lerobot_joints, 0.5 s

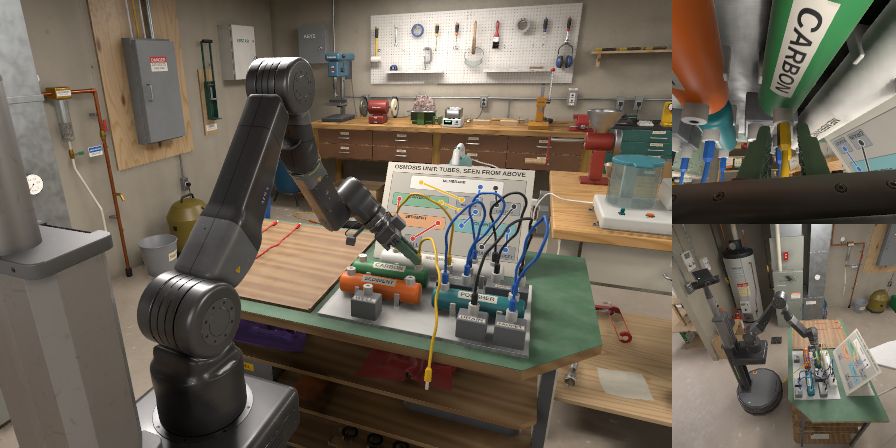R joints 5 48 93 -69 46 122, 620 -226 976, 19 -69 -70, 96 28 -2, 26. Torso joints 495. Base. Camera -433 -467 1445, 86 37 -33, 39 -92 -2
{"j1.pos": 5.3, "j2.pos": 47.6, "j3.pos": 92.8, "j4.pos": -69.4, "j5.pos": 45.9, "j6.pos": 122.1, "grip.pos": 23, "t1.pos": 495.5, "forward.pos": 0.0, "left.pos": 0.0, "turn_left.pos": 0.0}

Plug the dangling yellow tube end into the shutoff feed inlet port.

{"j1.pos": 4.8, "j2.pos": 46.2, "j3.pos": 92.6, "j4.pos": -66.0, "j5.pos": 45.8, "j6.pos": 119.2, "grip.pos": 24, "t1.pos": 495.8, "forward.pos": 0.0, "left.pos": -0.1, "turn_left.pos": 0.0}
